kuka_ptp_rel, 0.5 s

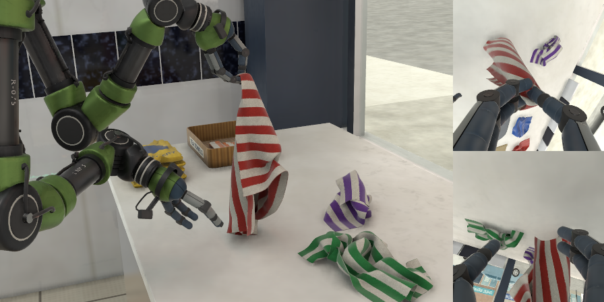R joints -52 -22 116 -65 -93 -55, 391 -94 140, 61 0 -79, -35 90 -27, 79, tips 0 -48 146, 12 48 147, -12 48 147. L joints -34 14 132 -36 -87 -155, 532 37 409, 44 0 -90, 89 14 43, 0, tips 0 7 145, 12 -3 147, -12 -3 147. Torso joints 751. Base. Camera 97 -1167 644, 30 90 -30, 94 -33 -5

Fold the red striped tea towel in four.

R: GRIP(79.5)
